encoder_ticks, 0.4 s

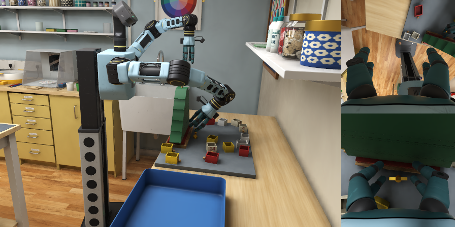R joints 97 25 -122 67 135 -98 -51, 430 -169 963, -65 7 -75, 11 99 0, 57, tips 18 -36 131, 19 36 131, -19 36 131, -19 -36 131. L joints 144 38 -116 96 -48 97 -39, 424 164 1246, 0 0 -100, 0 -100 0, 112, tips 19 66 131, 19 -66 131, -19 -66 131, -19 66 131. Torso joints 741. Base. Camera 242 -1441 1417, 5 95 -30, 100 -5 2
3149,2335,661,2813,3582,936,1468,57,18,-36,131,19,36,131,-19,36,131,-19,-36,131,3689,2477,732,3140,1497,3153,1607,112,19,66,131,19,-66,131,-19,-66,131,-19,66,131,741,0,0,2048

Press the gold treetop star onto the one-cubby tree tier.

3129,2335,660,2805,3572,955,1461,57,18,-37,131,19,37,131,-19,36,131,-19,-36,131,3689,2477,731,3140,1497,3153,1607,112,19,66,131,19,-66,131,-19,-66,131,-19,66,131,741,0,0,2048
